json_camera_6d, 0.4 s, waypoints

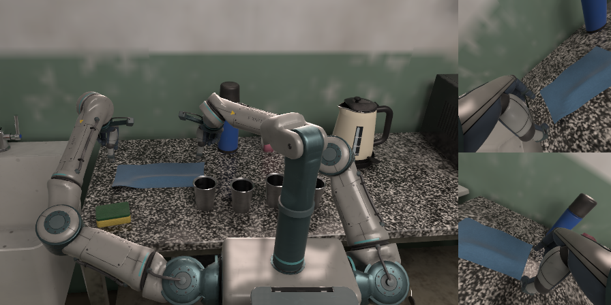R -93 -9 1313, -25 84 49, 3 -50 87, 35, tips 15 11 122, 15 85 123, 7 36 86, -9 31 79, -18 32 71. L -353 -1 1282, -4 87 50, 11 50 -86, 35, tips 15 -11 122, 15 -85 123, 7 -36 87, -8 -32 78, -18 -32 70. Camera 804, 3 -86 -51
{"right": {"position": [-0.093, -0.009, 1.313], "rotation": [-0.968, -0.233, -0.095, 0.034, -0.496, 0.868], "gripper": 0.035, "thumb": [0.015, 0.011, 0.122], "index": [0.015, 0.085, 0.123], "middle": [0.007, 0.036, 0.086], "ring": [-0.009, 0.031, 0.079], "little": [-0.018, 0.032, 0.071]}, "left": {"position": [-0.353, -0.001, 1.282], "rotation": [0.994, -0.023, 0.110, 0.107, 0.499, -0.860], "gripper": 0.035, "thumb": [0.015, -0.011, 0.122], "index": [0.015, -0.085, 0.123], "middle": [0.007, -0.036, 0.087], "ring": [-0.008, -0.032, 0.078], "little": [-0.018, -0.032, 0.070]}}

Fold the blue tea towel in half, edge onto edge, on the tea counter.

{"right": {"position": [-0.093, -0.023, 1.302], "rotation": [-0.968, -0.232, -0.095, 0.034, -0.495, 0.868], "gripper": 0.035, "thumb": [0.015, 0.010, 0.122], "index": [0.015, 0.085, 0.123], "middle": [0.007, 0.036, 0.087], "ring": [-0.009, 0.031, 0.077], "little": [-0.017, 0.032, 0.071]}, "left": {"position": [-0.353, -0.015, 1.271], "rotation": [0.994, -0.022, 0.111, 0.107, 0.498, -0.861], "gripper": 0.035, "thumb": [0.015, -0.010, 0.122], "index": [0.015, -0.085, 0.123], "middle": [0.007, -0.036, 0.087], "ring": [-0.008, -0.032, 0.078], "little": [-0.018, -0.033, 0.071]}}
